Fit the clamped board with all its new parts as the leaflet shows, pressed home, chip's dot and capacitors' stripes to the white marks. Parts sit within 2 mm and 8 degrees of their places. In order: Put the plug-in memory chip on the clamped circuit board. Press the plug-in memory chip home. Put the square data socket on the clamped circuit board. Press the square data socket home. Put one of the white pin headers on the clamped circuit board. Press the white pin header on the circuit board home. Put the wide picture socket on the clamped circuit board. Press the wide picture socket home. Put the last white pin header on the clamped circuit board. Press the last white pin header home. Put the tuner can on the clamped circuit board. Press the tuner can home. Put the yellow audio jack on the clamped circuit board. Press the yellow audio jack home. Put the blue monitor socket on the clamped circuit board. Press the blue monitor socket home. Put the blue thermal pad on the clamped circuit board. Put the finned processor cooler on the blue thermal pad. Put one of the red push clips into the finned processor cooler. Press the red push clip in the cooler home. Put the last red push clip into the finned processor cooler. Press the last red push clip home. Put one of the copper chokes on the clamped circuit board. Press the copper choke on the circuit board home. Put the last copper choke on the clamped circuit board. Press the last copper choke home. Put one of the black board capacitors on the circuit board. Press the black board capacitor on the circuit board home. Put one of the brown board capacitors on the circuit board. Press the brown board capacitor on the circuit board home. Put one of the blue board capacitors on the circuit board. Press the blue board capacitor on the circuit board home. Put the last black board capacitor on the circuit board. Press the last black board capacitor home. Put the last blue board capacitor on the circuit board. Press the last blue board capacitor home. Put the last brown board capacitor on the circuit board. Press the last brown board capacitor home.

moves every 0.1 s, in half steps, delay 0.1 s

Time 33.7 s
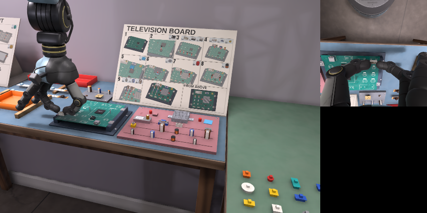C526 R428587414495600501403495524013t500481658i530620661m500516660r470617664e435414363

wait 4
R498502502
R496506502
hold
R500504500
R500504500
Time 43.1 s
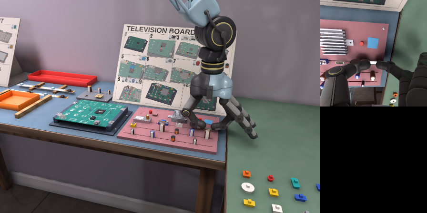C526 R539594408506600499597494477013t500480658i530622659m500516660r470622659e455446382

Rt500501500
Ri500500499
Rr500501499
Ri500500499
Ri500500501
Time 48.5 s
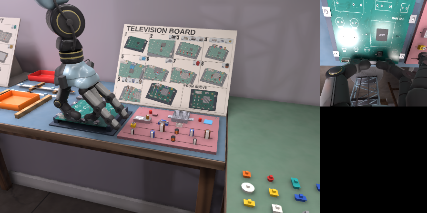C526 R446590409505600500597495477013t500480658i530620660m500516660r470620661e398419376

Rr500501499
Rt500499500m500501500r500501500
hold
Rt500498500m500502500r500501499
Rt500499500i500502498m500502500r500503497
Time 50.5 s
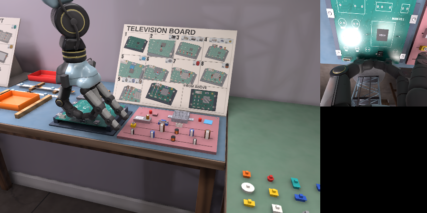C526 R445589409500600501597500478000t500488658i530620661m500508660r470620661e403418375

R500518500i500502498
R500520500
Rr500505496
R500518500
hold
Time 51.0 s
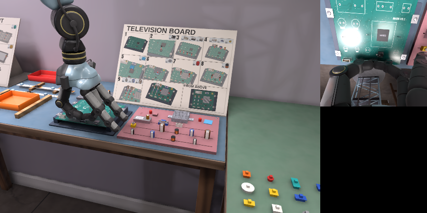C526 R445590409500600501597500478000t500488657i530618663m500509659r470618663e404418375

hold
R500508500t500505499i500503497m500491498r500499500
R500498500t500510495i500501499m500483491r500497502
R500488500t500516490i500498502m500474483r500494505
R502480498500498500500t500517489m500474481r500493505
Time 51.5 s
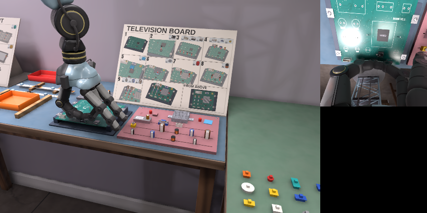C526 R445590409500600501597500478000t500489657i530616664m500506659r470619661e404418375

R508476499500490500500t500510493i500501499m500483488r500497502
R516480501500480500500t500498499i500506495m500499497r500505496
R534488503500458500500t500490502i500508493m500511501r500510492
R550496504500436500500t500490502i500508493m500513502r500508493
R569500505500418500500m500510502
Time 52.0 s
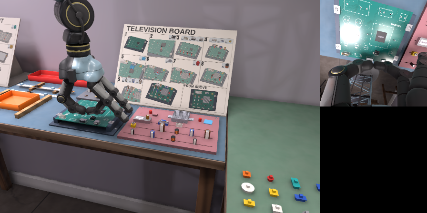C526 R450585409500600501600500499004t500485657i530621660m500511658r470622660e406415372

R577500504500406500500i500502498
R583500504502400498500t500498500
R585500504502398498500
R583500506502398500500e589508477
R581500504500398500500e588510475
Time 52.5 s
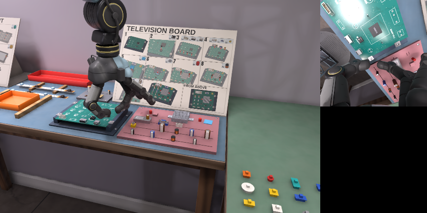C526 R470585410501600502567498575016t500479658i530624657m500519660r470624657e428416368

R581500504502400500500e590510471
R581500504502402500500e592512467
R581500504502404500500e593516463
R579500506504404502500e593518459
R581498506504402502500e593522457
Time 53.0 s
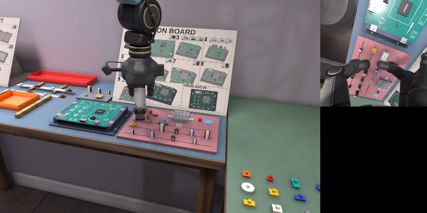C526 R490585412499600502484498599016t500479658i530625657m500519660r470625657e451419361

R581502504504400502500e591528455
R581502504502400502500e589532455
R581500504502402502500
R571506505504414500500
R556514504504432500500
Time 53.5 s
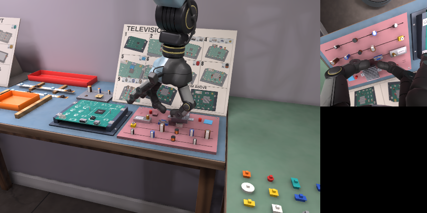C526 R511585413496600502414496551016t500479658i530625657m500519660r470625657e473426350

R534524503502456500500
R518530503500474500500
R508524501
hold
R500500500502500500500
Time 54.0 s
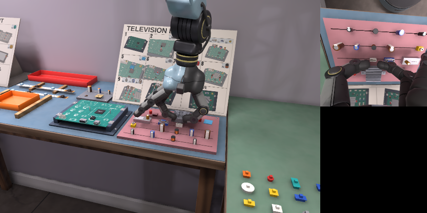C526 R518591413495600501403495523016t500479658i530625657m500519660r470625657e484434347

hold
hold
hold
hold
R500506498
R500512498
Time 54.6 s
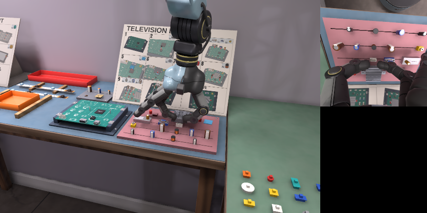C526 R518591413495600502403495523016t500479658i530625657m500519660r470625657e484434346

R498514498
R498510500
R500508500
R500506500
hold
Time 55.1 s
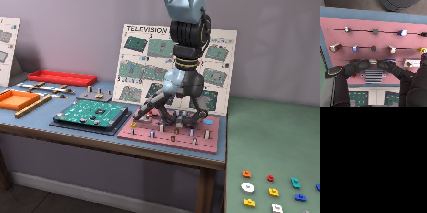C526 R517593413495600502403495523016t500479658i530625657m500519660r470625657e485436347

hold
Rt500502500m500499500
Rt500506500m500495500
hold
Rm500495500
Rt500499499i500499501m500499499r500499501
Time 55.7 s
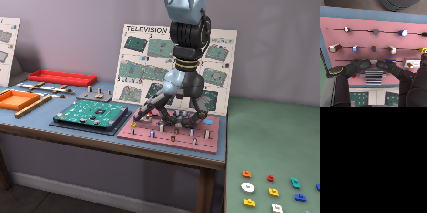C526 R517594413495600502403495523012t500482659i530625657m500517661r470625657e485436347

Rt500499499i500498502r500498503
Ri500497503r500497503
Rm500499499r500497503
Rt500501499i500497502m500498499
Ri500499500
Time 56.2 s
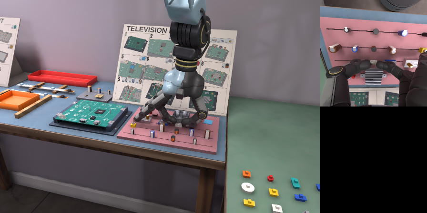C526 R517594413495600502403495523013t500481658i530622659m500517660r470622659e485436347

Ri500499500r500499501
Rt500501500
hold
Rr500501499
R500498500
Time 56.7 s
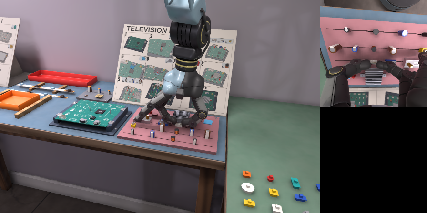C526 R517594413495600502403495523012t500481658i530620660m500517660r470621661e485436347

R500496500
R500490500r500499501
R500484500
R500474500
R500464500r500501499
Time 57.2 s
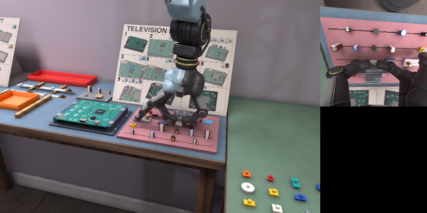C526 R518592413495600502403495523012t500481658i530620660m500517660r470621660e484435347

R494460498
R484464499
R464478499r500499500
R442488500
R418498498
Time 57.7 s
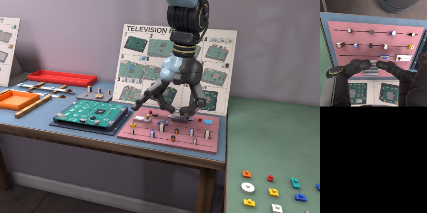C526 R514584413495600502403495523012t500481658i530620660m500517660r470621660e480429344

R402500500
R392500498
R386498499
R385498497498500500500
R386498499
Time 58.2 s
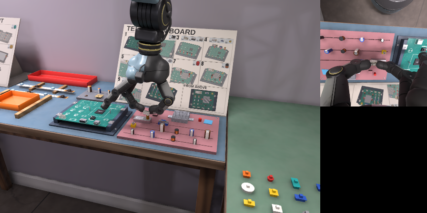C526 R490584412496600502403495523012t500481658i530620660m500517660r470620660e469421348

R386500499
R388500499
R387500497
R388498499
R392498498
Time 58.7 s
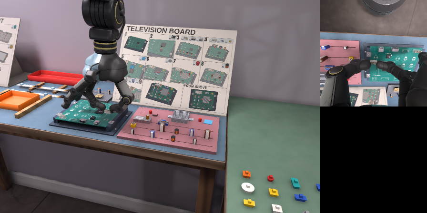C526 R461584412496600502403496523012t500481658i530620660m500517660r470620660e453415354

R402500498
R422502498
R446504500
R468512498
R486522499
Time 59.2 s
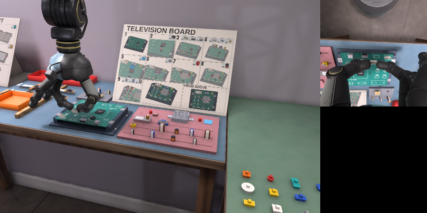C526 R438584412496600502403496523012t500481658i530620660m500517660r470620660e440412358

R496522500
R500512500500498500500
hold
hold
hold
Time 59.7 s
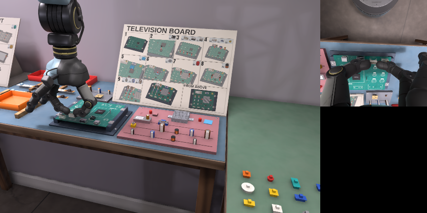C526 R436587412496600501403495523012t500481658i530620660m500517660r470620660e440414361

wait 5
R502504500
R502506500
hold
R500504500
hold
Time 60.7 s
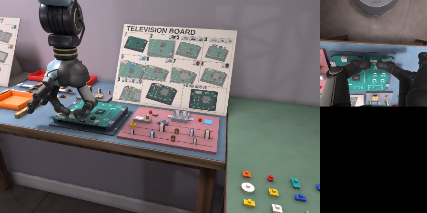C526 R437588412496600501403495523012t500481658i530620660m500517660r470620660e440415362

R500504500
R500504500
R500504500
hold
hold
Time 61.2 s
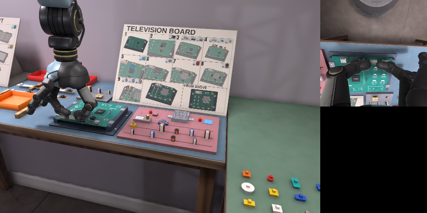C526 R437589412496600501403495523012t500481658i530620660m500517660r470620660e440415363

R500500500
hold
hold
Rm500499500
hold
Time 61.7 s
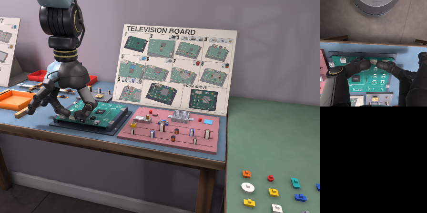C526 R437589412496600501403495523012t500481658i530620660m500517660r470620660e440415363

Rt500499500m500501500
hold
Rt500498500m500502500
Ri500502499r500502499
R500498500i500503498r500503498
R500492500i500503498r500503498
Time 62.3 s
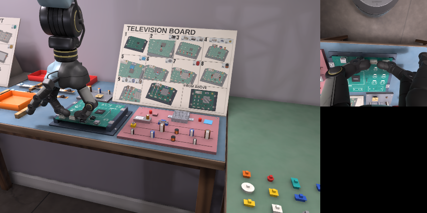C526 R437589412496600501403495523016t500479658i530622659m500519661r470622659e440415363

R500488500t500503500i500503498m500498500r500502498e492490495
R500490500t500505500m500494500
Rt500505500r500501499
Rt500504500m500494500
Rt500504500m500494500
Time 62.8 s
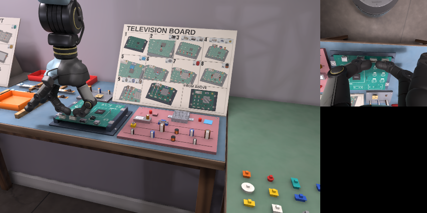C526 R437588412496600501403495523007t500484658i530624658m500514661r470625657e439414362

R498502500500500498500t500504500m500494500
Rt500504499m500495499
Rt500505499
Rt500500499i500501499r500499501
R502504498t500500499i500499500r500497502
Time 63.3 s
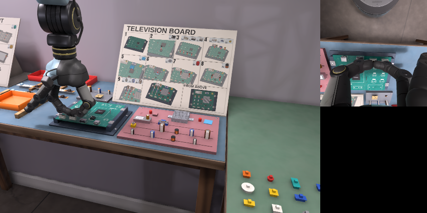C526 R436588412496600501403496523000t500488658i530624658m500508661r470625657e438414362

R500508500r500497503
R500512500m500498499r500497502
R500512500i500503497m500498499r500498502
R500516500
R500520500
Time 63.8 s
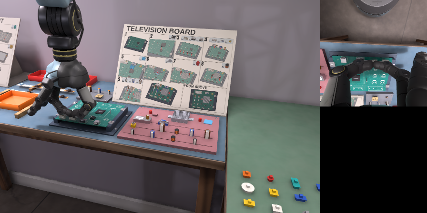C526 R437589412497600501403496523000t500487657i530618663m500507659r470621660e438415363

hold
Ri500504496
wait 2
R498506500t500504500i500505496m500492498r500499501
R498496500t500510497i500503498m500483492r500497503
R498486500t500516492i500499501m500475484r500494504
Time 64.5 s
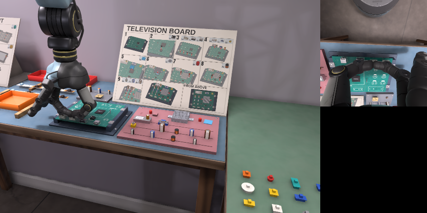C526 R437589412497600501403496523000t500488656i530618663m500506659r470621661e438415364

R500478502t500516490i500495504m500474481r500494504
R510476501500492500500t500509493i500498501m500483487r500499500
R522480502500482502500t500496499i500505496m500501496r500507495
R543488509498462502500t500487502i500506495m500515500r500510492
R565496513498444504500t500487503m500516502
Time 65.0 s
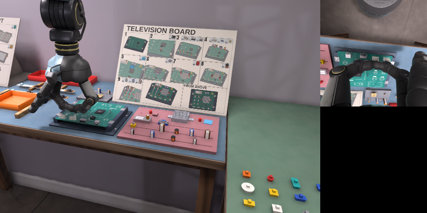C526 R439585412496600501401496514000t500487656i530617664m500507658r470620661e440413360

R581502514496430504500t500491502i500506495
R589502513496424506500i500505496r500504496
R591500515496420506500
R594500517498416506500t500499500
R598500517498414504500
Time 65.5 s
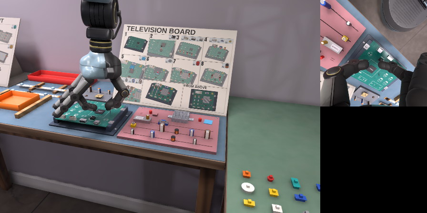C526 R460584415493600494413491452022t500476658i530623658m500522660r470621660e462420353

R600502518496412504500i500502498e575548480
R596504517496414504500e567550485
R581512514498428504500e555548490
R561520509498446502500e544544495
R535528507500468500500e538542497
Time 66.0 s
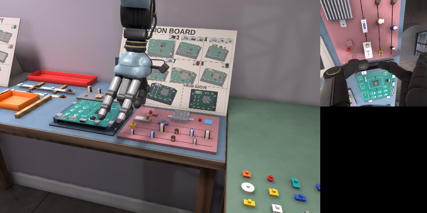C526 R484586419496599487466487407023t500476658i530623659m500522660r470622660e482433348

R514530505500484500500e534538497
R506520500e520522498
Re506508500
hold
R498500500
